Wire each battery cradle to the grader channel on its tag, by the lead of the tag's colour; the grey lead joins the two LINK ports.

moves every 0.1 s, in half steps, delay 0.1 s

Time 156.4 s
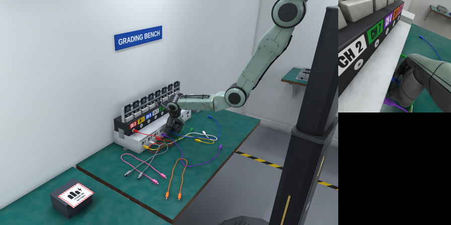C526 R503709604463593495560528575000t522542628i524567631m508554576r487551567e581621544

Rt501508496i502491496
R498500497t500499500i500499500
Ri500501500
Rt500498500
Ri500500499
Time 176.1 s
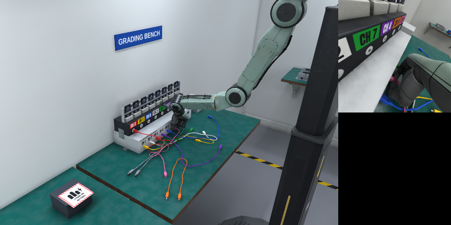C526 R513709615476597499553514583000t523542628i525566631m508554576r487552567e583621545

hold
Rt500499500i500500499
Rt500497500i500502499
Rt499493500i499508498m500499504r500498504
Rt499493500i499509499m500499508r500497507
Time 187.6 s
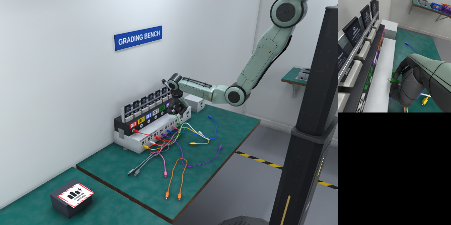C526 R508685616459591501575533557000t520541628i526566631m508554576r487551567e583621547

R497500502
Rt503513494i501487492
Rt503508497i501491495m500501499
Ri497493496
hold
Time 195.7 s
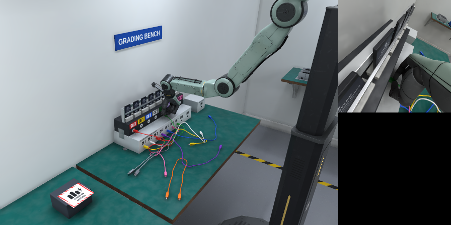C526 R498689623470595489559527576000t521543629i524568632m508554575r487552567e571613556

R493492508495492494500
R492492506
R490492507500498500500
R489494508
R487494510
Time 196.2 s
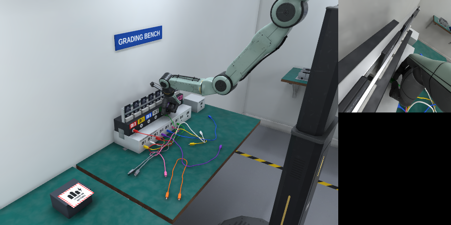C526 R498689624475596485557527578000t521543629i524568632m508554575r487552567e568611558

R484496509
hold
hold
hold
hold
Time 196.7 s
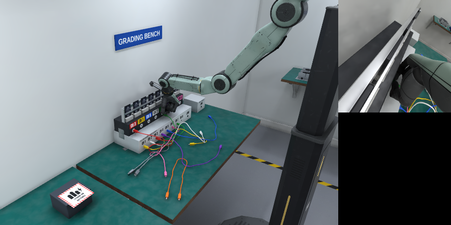C526 R497688625474595485557528578000t520543629i524568632m508554575r487552567e567610559

hold
hold
R494500499
Rt507528482
hold
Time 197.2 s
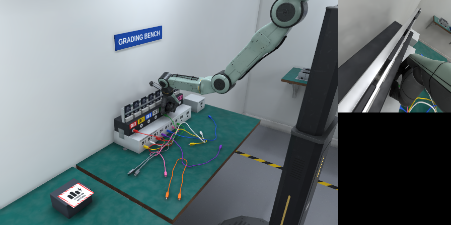C526 R497688625474595485557527578000t521543629i524568632m508554575r487552567e567610559

hold
hold
hold
hold
hold
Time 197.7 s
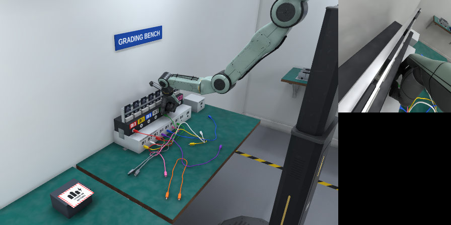C526 R497688625474595485557527578000t522543629i524568632m508554575r487552567e567610559

hold
hold
hold
R497500500
R499500498t505522487i505478484
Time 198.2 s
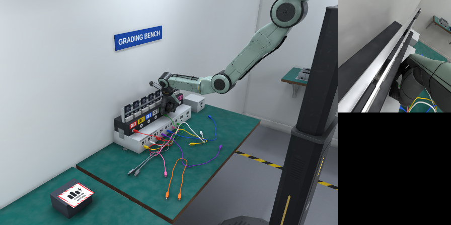C526 R497688625474595485557527578000t522543629i524567632m508554575r487552567e567610559

Rt502508496i502492495
Rt499500500i500501500
R499500498t500499500
Ri499501500
Rt500498500i500501500
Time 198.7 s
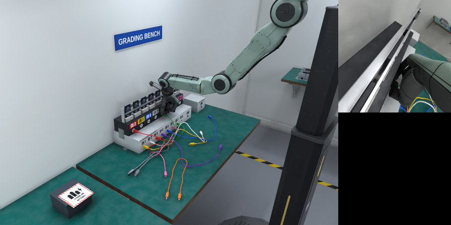C526 R497688625474595485556527578000t522542629i525568632m508554575r487552567e567610559

Rt500496500i500504500
Rt500494500i499509500m500499504r500498504
Ri499508499m500498508r500497507
Rt500498500i499503499m500498509r500497508
R502500499m500500507r500499507
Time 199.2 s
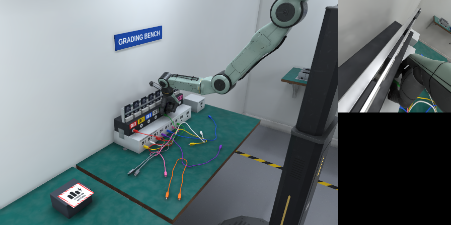C526 R497688625474595485556527578009t522536629i524577631m508552582r487549573e567610559

R508504491504506505500m500501506r500500505
R517508482506512508500r500500503
R520510480506512508500t500501500
R515508484506510508500i500498500r500500501
R508504491504506505500t501504500i501494500
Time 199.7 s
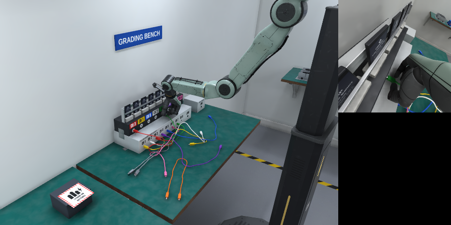C526 R500690621468594491561528574009t522536629i523576631m508553589r487548579e573615554

hold
Ri501494500
Rt500502500i501494500
R500500500t500502499i500500499
Rt500504499
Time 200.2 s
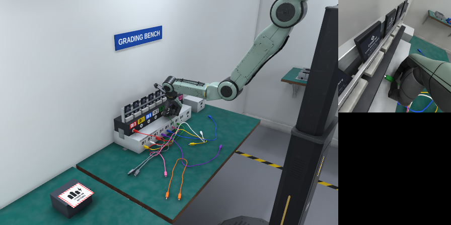C526 R501690621467594492562528574001t523541629i525568631m508553589r487548580e575616552

R500500500t500504498i501494498
Rt501510494i502486494m500500497r500500497
Rt502512493i503485492m500500496r500500496
R498500501t502513493i503486492m500500496
R492500503m500500496r500500497
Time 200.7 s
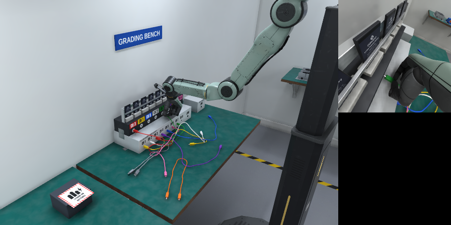C526 R501690621467594492562528574000t522543628i525567631m508553586r487549576e575616552

R488498507t502516491i503483490m500500496r500500497
R483498510t503519490i504481488m500500496r500500497
R480498513t504522488i505478485m500500496r500501497
R478496514t506524485i505475482m500500496r500501497
R480496513t507527483i506473479m500500497r500501497
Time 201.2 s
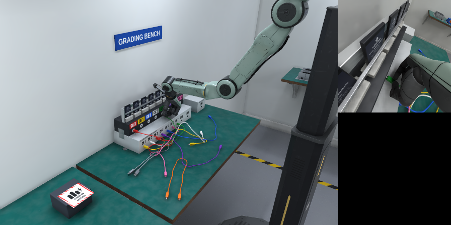C526 R499690622467594492562528573000t520543629i524568632m508553579r487549572e573615554

R482496509t507528481i507471476m500501497r500501497
R485496504
R489500498t508528482r500501498
R489502498
hold
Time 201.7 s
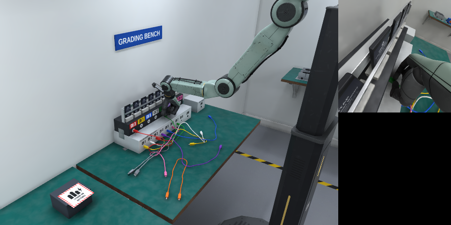C526 R498690623467594493562528573000t519544628i525568633m508554576r487551568e571614555

R491500502
hold
hold
R494500499
R498500497t506521487i505476482r500501500
